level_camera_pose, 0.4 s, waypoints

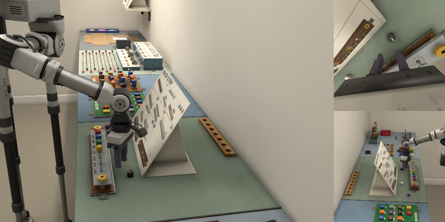R -128 626 1041, 0 100 1, -29 1 -96, 35. Base. Camera 670, 2 39 92, 100 -4 0
R468657510500600501471501404035 B500500500

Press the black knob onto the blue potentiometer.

R475659504
